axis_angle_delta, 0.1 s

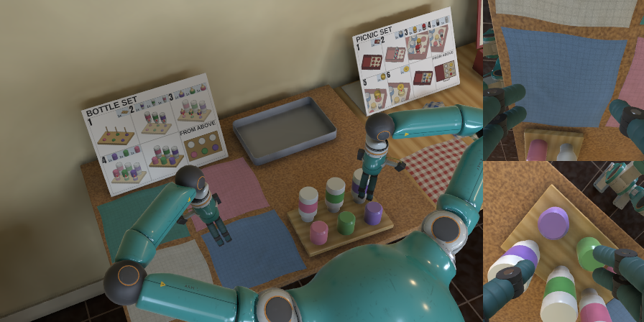R 357 -225 181, 0 -1 -100, -64 77 -1, 54, tips 0 -36 146, 12 35 147, -12 35 147. L 433 216 171, -1 -22 -98, 100 -3 0, 78, tips 0 52 146, 12 -43 147, -12 -43 147. Base. Camera -443 486 1405, 63 -26 -73, -43 -90 -6

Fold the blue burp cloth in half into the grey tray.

right position: 0.8 4.3 0.1; rotation: -0.04 0.05 1.00 8.0; gripper: 5.4; thumb: 0.0 0.0 -0.1; index: 0.0 0.0 0.0; middle: 0.0 0.0 0.0
left position: 0.0 0.0 -0.9; rotation: 0.96 -0.14 -0.23 2.2; gripper: 6.4; thumb: 0.0 -0.9 0.0; index: 0.0 0.5 0.0; middle: 0.0 0.5 0.0
base: 0.0 0.0 0.0
